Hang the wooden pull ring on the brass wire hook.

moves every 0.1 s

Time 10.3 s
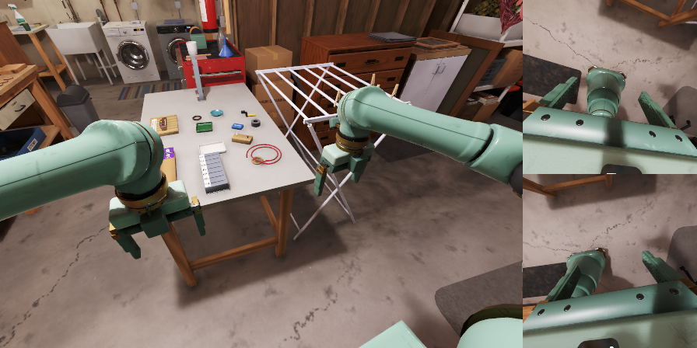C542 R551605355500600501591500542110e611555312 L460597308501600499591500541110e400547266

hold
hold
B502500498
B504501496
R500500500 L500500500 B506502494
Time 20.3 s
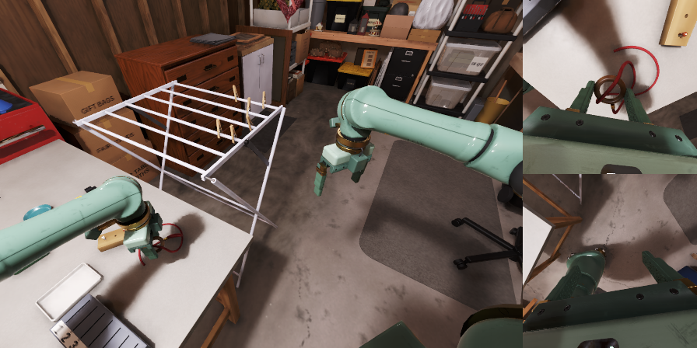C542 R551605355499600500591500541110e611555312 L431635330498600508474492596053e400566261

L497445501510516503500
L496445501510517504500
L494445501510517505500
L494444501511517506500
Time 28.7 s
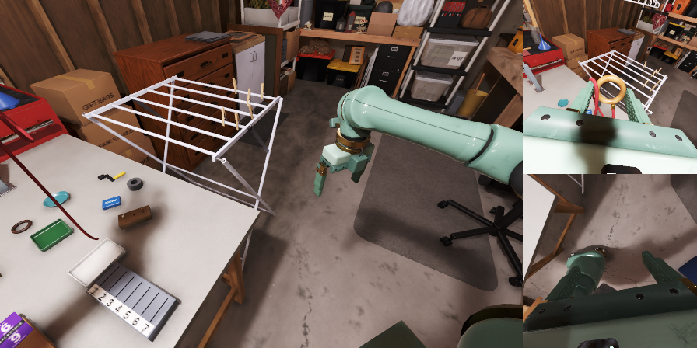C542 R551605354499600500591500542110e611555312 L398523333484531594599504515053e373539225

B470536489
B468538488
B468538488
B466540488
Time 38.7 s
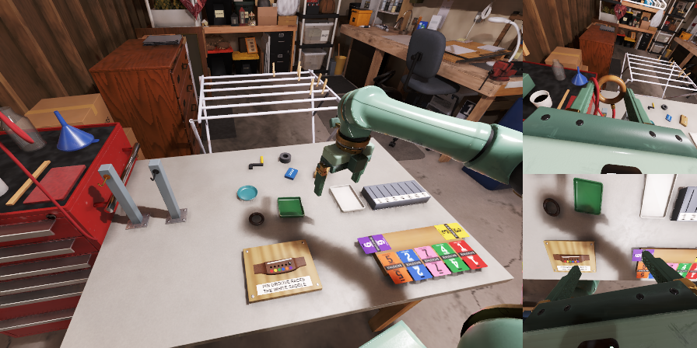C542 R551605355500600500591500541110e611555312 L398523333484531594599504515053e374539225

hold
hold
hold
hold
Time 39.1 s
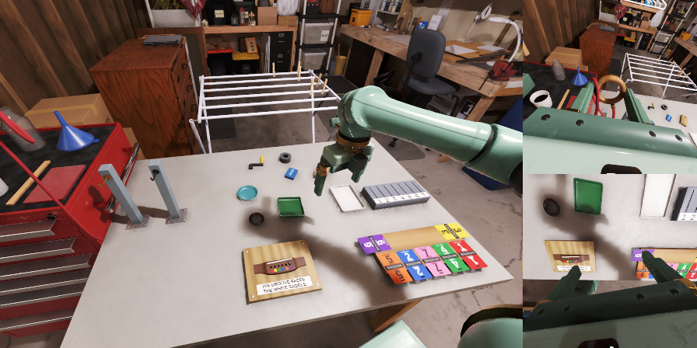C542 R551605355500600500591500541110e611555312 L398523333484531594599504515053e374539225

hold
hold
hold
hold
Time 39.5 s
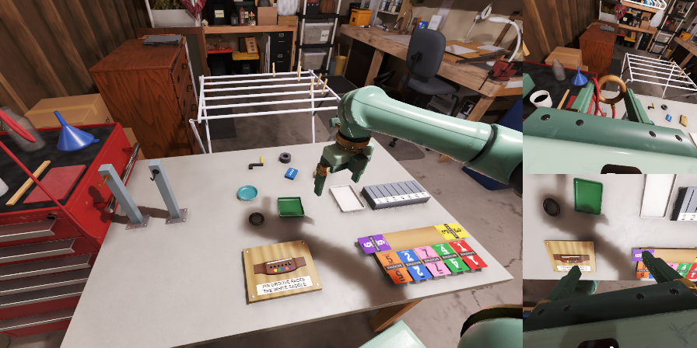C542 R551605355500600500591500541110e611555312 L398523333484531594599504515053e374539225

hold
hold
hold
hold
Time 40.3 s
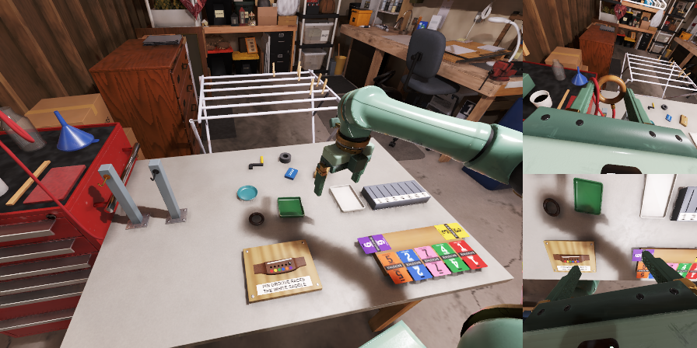C542 R551605355500600500591500541110e611555312 L398523333484531594599504515053e374539225

hold
hold
hold
hold
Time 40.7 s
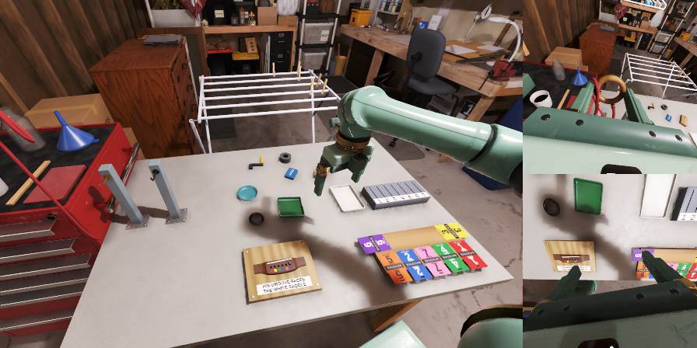C542 R551605355500600500591500541110e611555312 L398523333484531594599504515053e374539225

hold
hold
hold
hold
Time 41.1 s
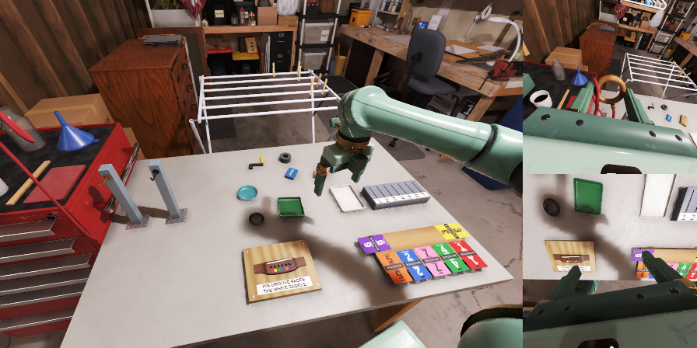C542 R551605355500600500591500541110e611555312 L398523333484531594599504515053e374539225

hold
hold
hold
hold
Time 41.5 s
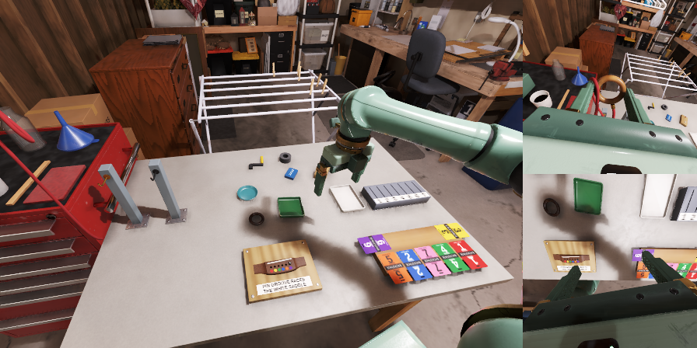C542 R551605355500600500591500541110e611555312 L398523333484531594599504515053e374539225

hold
hold
hold
hold
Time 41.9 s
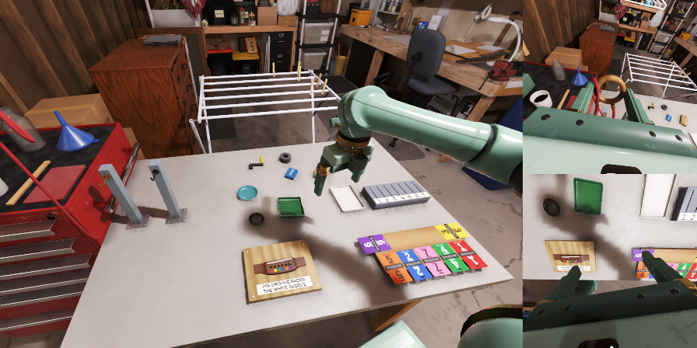C542 R551605355500600500591500541110e611555312 L398523333484531594599504515053e374539225

hold
hold
hold
hold
hold
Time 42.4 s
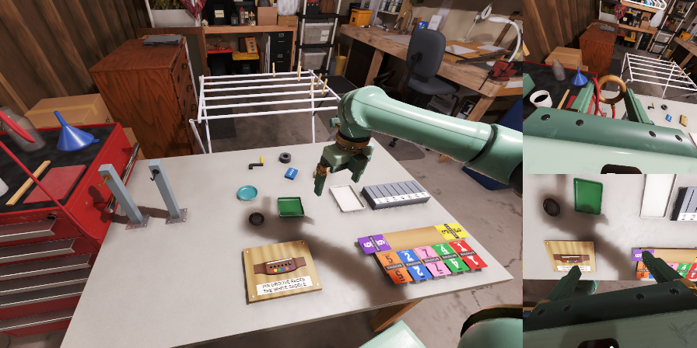C542 R551605355500600500591500541110e611555312 L398523333484531594599504515053e374539225

hold
hold
hold
hold
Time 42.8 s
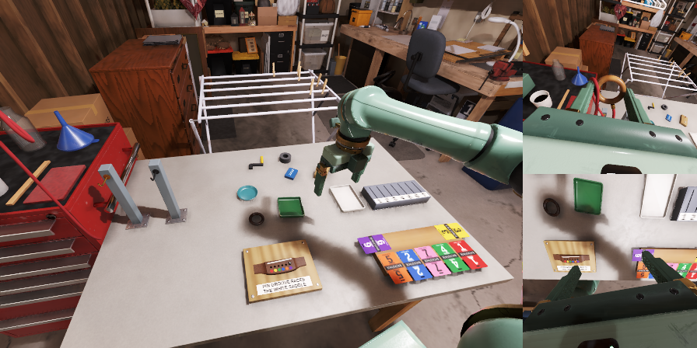C542 R551605355500600500591500541110e611555312 L398523333484531594599504515053e374539225

hold
hold
hold
hold
hold
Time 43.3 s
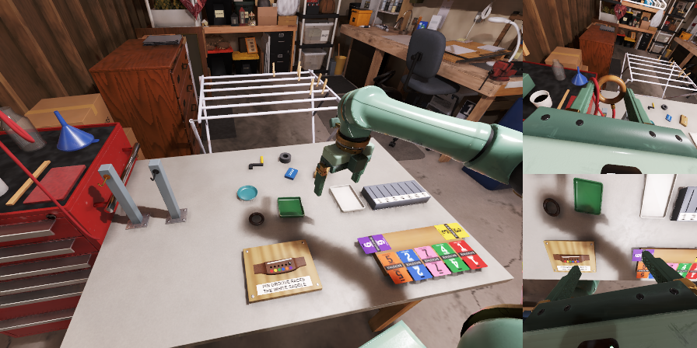C542 R551605355500600500591500541110e611555312 L398523333484531594599504515053e374539225

hold
hold
hold
hold
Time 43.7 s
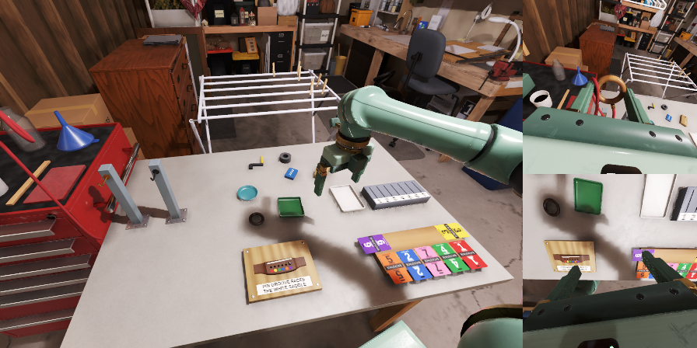C542 R551605355500600500591500541110e611555312 L398523333484531594599504515053e374539225

L501513499
L502528499
L503540500
L503544500
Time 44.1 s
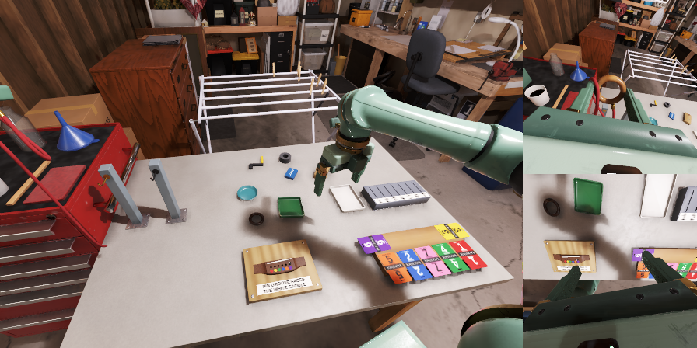C542 R551605355499600500591500541110e611555312 L398536333484531594599504515053e373544223

L503547500
L503547500
L503547501
L503549502
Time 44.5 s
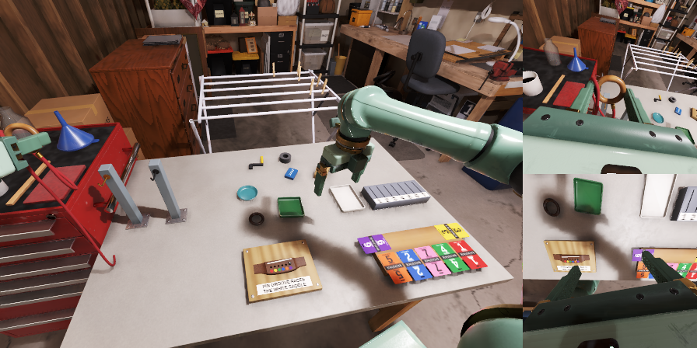C542 R551605355499600500591500541110e611555312 L399557333484531594599504516053e373554220

L503549502e503520496
L502548502
L502547503
L502548505
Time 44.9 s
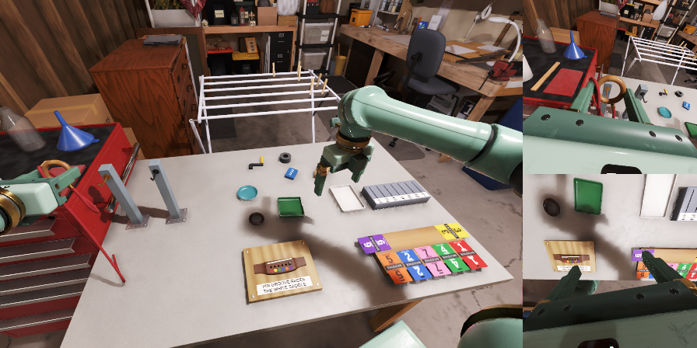C542 R551605355499600501591500541110e611555312 L400578335484531594599503516053e375564219

L501547506500499500500
L501545507e509522504
L500540509e509519506
L500532509e509516506
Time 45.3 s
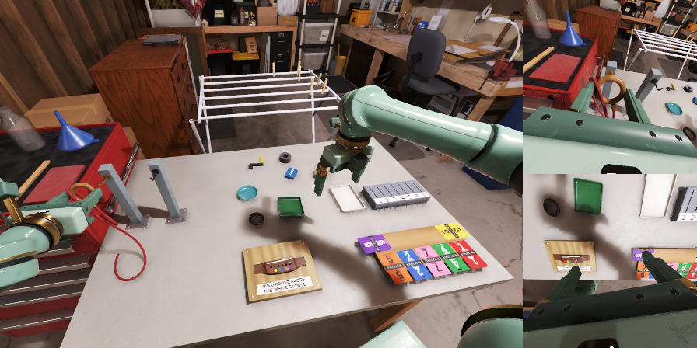C542 R551605354500600501591500541110e611555312 L400596339483531594599503517053e379573221

L500518505
L500505501
hold
hold
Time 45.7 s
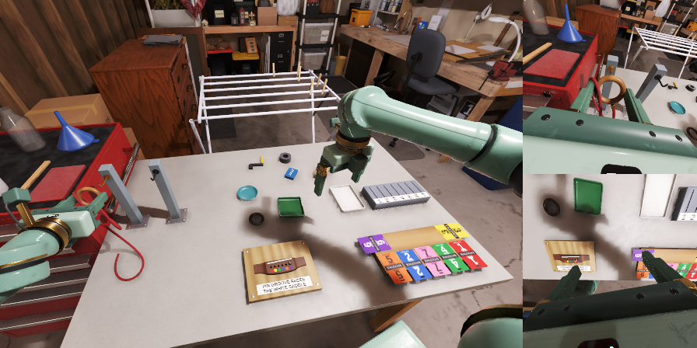C542 R551605355500600501591500541110e611555312 L400600340483531594599503517053e381576222

hold
hold
hold
hold
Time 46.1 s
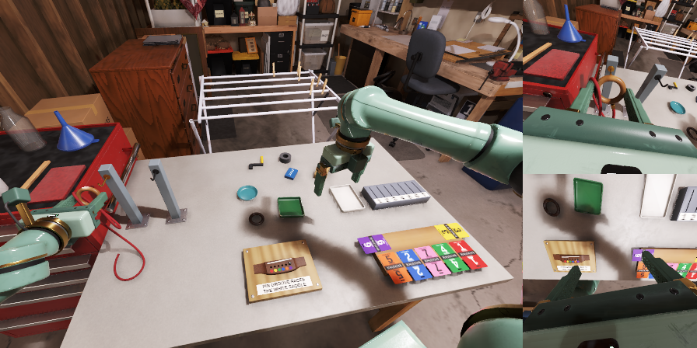C542 R551605355500600500591500541110e611555312 L400599340483531594599503517053e381576222

hold
hold
L500499499
hold
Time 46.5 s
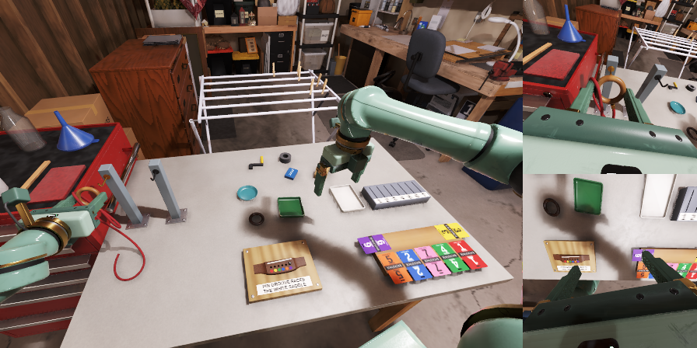C542 R551605355500600500591500541110e611555312 L400599340483531594599503517053e381576222

L500499500
hold
hold
hold
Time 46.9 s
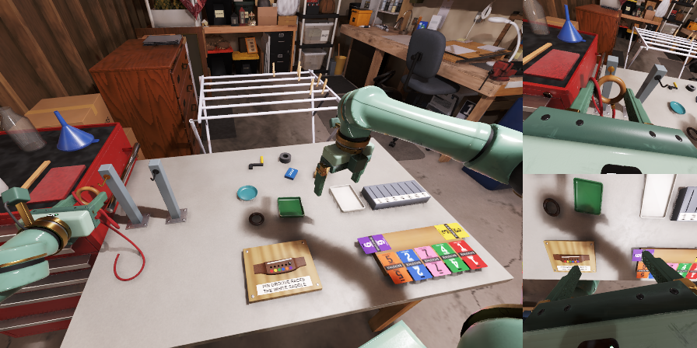C542 R551605355500600500591500541110e611555312 L400599340483531594599503517053e381576222

hold
hold
hold
hold
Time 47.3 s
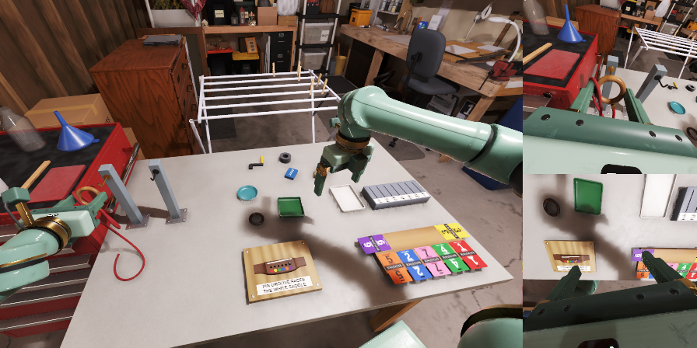C542 R551605355500600500591500541110e611555312 L400599340483531594599503517053e381576222

hold
hold
hold
hold
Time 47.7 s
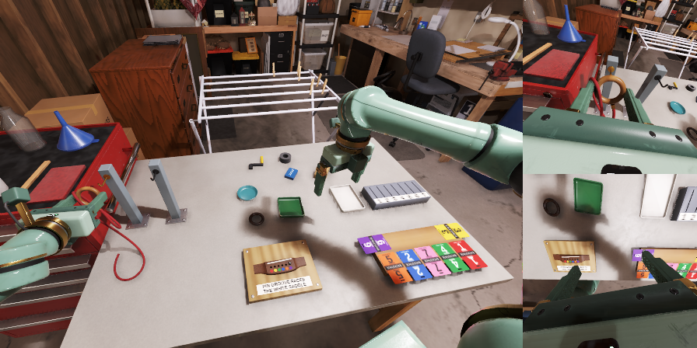C542 R551605355500600500591500541110e611555312 L400599340483531594599503517053e381576222

hold
hold
hold
L499502507
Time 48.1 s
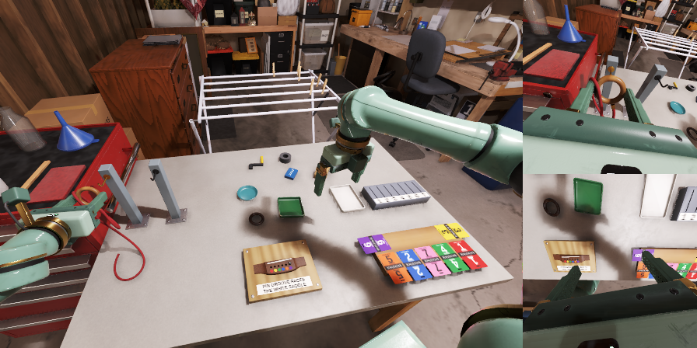C542 R551605355500600500591500541110e611555312 L400599340483531594599503517053e381576222

L498505514
L498506518
L498505518
L497504518
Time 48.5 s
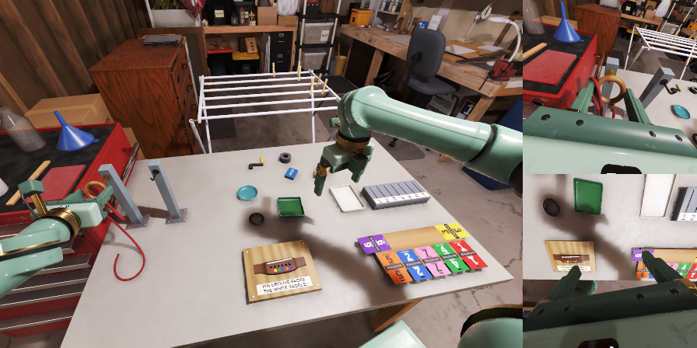C542 R551605355500600500591500541110e611555312 L399602348483531594599503517053e383578228

L497505517
L498507515
L499509512
L499510507
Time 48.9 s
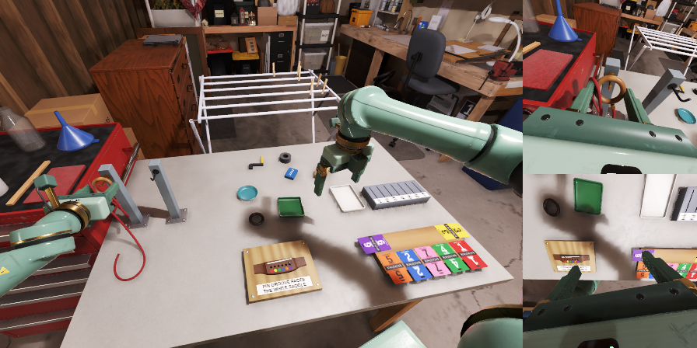C542 R551605355500600501591500541110e611555312 L398605355483531594599503517053e386579233

L499511502
L500507500
hold
hold
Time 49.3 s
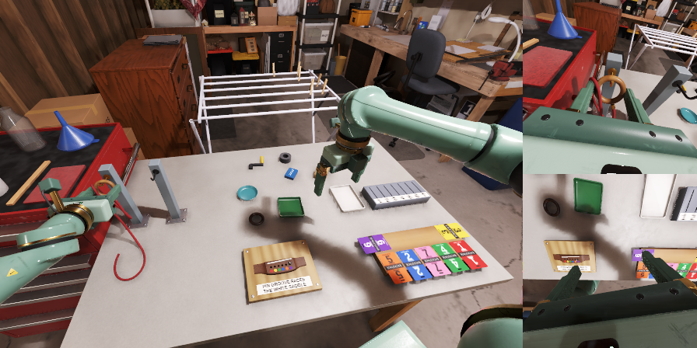C542 R551605355500600501591500541110e611555312 L397608355483531594598503517053e388581234

hold
hold
hold
L501500499500500500526
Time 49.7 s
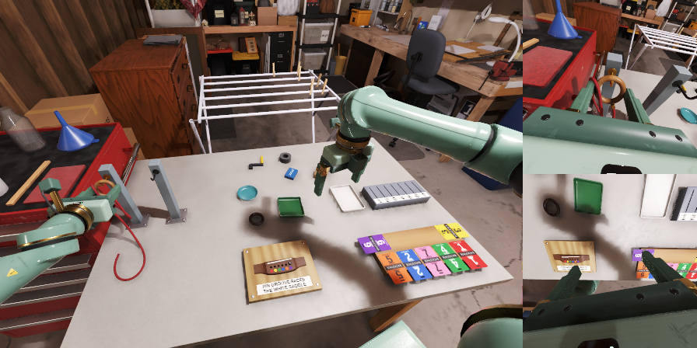C542 R551605355500600500591500541110e611555312 L397608355483531594598503517059e388581234

hold
L500499500
hold
hold
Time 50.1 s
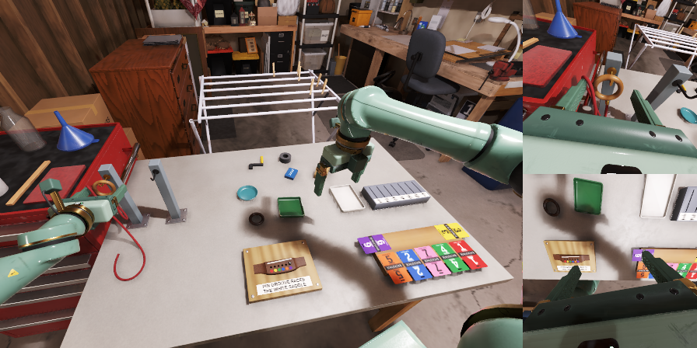C542 R551605355500600500591500541110e611555312 L398608355483531594598503517079e388581234

L501499494497500500500e494491499
L502500486493500499500
L503501480487500498500
L503502476483500497500
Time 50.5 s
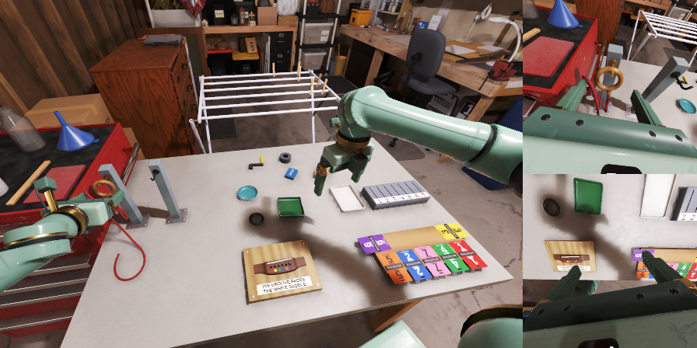C542 R551605355500600500591500541110e611555312 L399608349484543589599503517079e384576233

L504501472480500496500
L505500469478500496500
L505499468477500496500
L506498467477500496500
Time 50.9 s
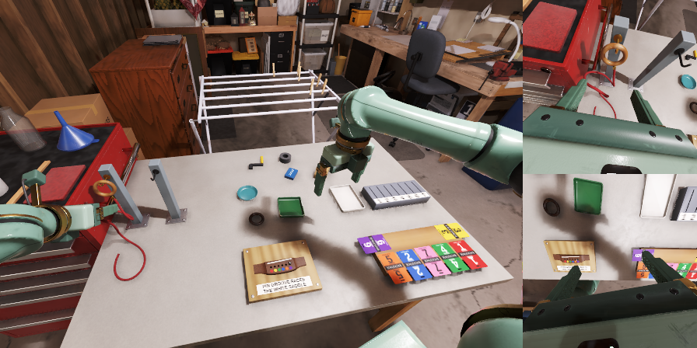C542 R551605355500600500591500541110e611555312 L401608335487570571599503516079e379565231

L506496468478500496500
L505495470480500497500e495478502
L503496480486500498500
L502498492
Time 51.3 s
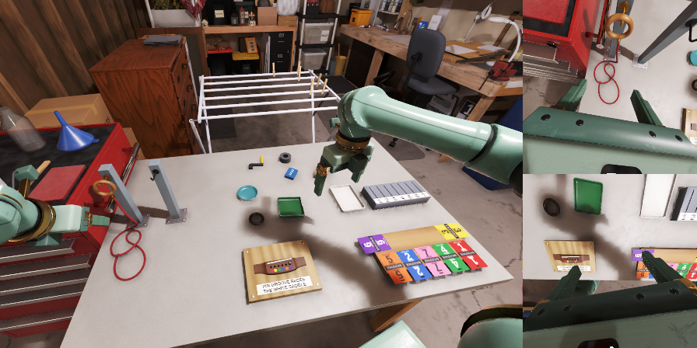C542 R551605355499600500591500541110e611555312 L403607325490584553599502515079e377557231

hold
hold
hold
hold
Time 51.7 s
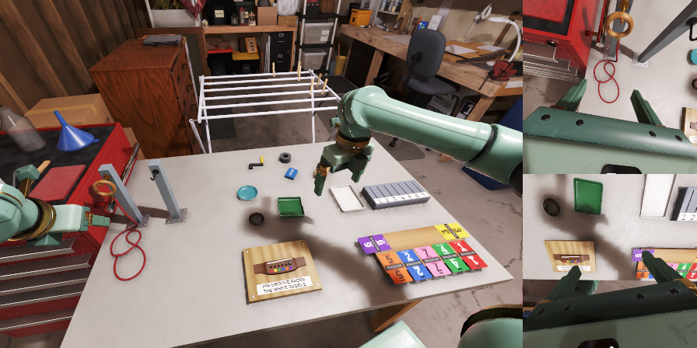C542 R551605355500600500591500541110e611555312 L403607325490585552599502515079e377556231

hold
hold
hold
hold
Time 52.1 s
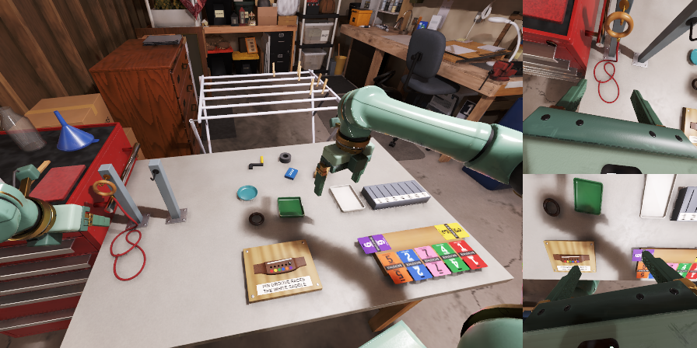C542 R551605355500600500591500541110e611555312 L403607325490585552599502515079e377556231

done
